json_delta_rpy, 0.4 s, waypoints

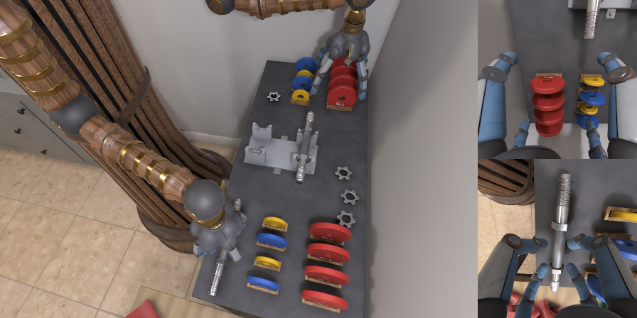R 417 -364 857, 0 0 -100, 76 -64 0, 61, tips 0 -40 179, 40 0 178, 0 41 179, -41 0 179. L 673 256 956, 0 0 -100, -71 -71 0, 195, tips 0 110 179, 110 0 179, 0 -110 179, -110 0 179. Base. Camera 583 -547 1621, -21 50 -84, 96 26 -9

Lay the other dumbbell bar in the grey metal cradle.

{"right": {"position": {"x": 3.9, "y": 0.8, "z": -35.2}, "thumb": {"thumb_x": 0.0, "thumb_y": -0.4, "thumb_z": -0.2}, "index": {"index_x": 0.1, "index_y": 0.1, "index_z": 0.0}, "middle": {"middle_x": -0.4, "middle_y": -0.1, "middle_z": -0.2}, "ring": {"ring_x": -0.1, "ring_y": -0.1, "ring_z": 0.0}}, "left": {"position": {"x": -0.2, "y": -0.1, "z": 0.1}}}
